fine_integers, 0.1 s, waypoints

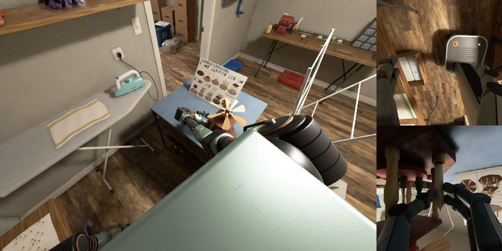R 458 -501 892, -29 -82 -50, 95 -33 -2, 9, tips 0 -13 146, 12 13 147, -12 12 147. L 226 256 925, 0 4 -100, -3 -100 -4, 126, tips 0 75 145, 12 -74 147, -12 -74 147. Base. Camera 110 -44 1598, 45 -35 -82, -61 -79 0
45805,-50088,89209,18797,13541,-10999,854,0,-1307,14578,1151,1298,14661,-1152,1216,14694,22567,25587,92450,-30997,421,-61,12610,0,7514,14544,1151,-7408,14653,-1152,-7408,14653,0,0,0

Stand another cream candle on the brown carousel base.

45810,-50025,89020,18802,13534,-10989,0,0,-784,14374,1152,1049,14591,-1151,757,14523,22528,25488,92479,-30992,421,-63,12610,0,7516,14543,1152,-7410,14652,-1152,-7410,14652,42,-9,14
